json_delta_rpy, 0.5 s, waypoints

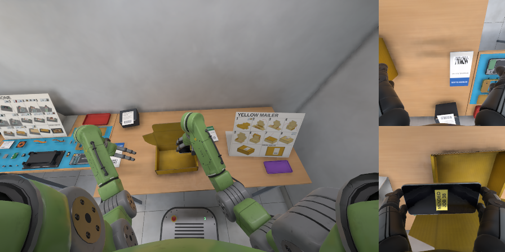R 453 -14 171, 10 -1 -100, -7 100 -1, 126, tips 19 -81 142, 18 80 143, -18 80 143, -18 -81 143. L 407 401 133, 4 0 -100, 0 100 0, 126, tips 19 101 127, 18 -102 129, -18 -101 129, -18 103 129. Base. Head 0 55. Camera 105 1 863, 57 0 -82, 0 -100 0

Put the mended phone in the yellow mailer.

{"right": {"position": {"x": -21.0, "y": 89.3, "z": -55.7}, "rotation": {"roll": 0.3, "pitch": 5.5, "yaw": 1.1}, "thumb": {"thumb_x": 0.0, "thumb_y": 14.7, "thumb_z": 5.4}, "index": {"index_x": 0.0, "index_y": -23.3, "index_z": 7.6}, "middle": {"middle_x": 0.0, "middle_y": -23.2, "middle_z": 7.1}, "ring": {"ring_x": 0.0, "ring_y": 25.7, "ring_z": 8.3}}, "left": {"position": {"x": -0.5, "y": -0.2, "z": 0.2}, "rotation": {"roll": 0.0, "pitch": -0.1, "yaw": 0.1}, "thumb": {"thumb_x": 0.0, "thumb_y": 0.3, "thumb_z": -0.3}, "index": {"index_x": 0.0, "index_y": -0.3, "index_z": -0.2}, "middle": {"middle_x": 0.0, "middle_y": -0.8, "middle_z": -0.8}, "ring": {"ring_x": 0.0, "ring_y": -0.8, "ring_z": -0.1}}, "base": {"forward": 0.5, "left": -0.2, "turn_left": 0.0}}
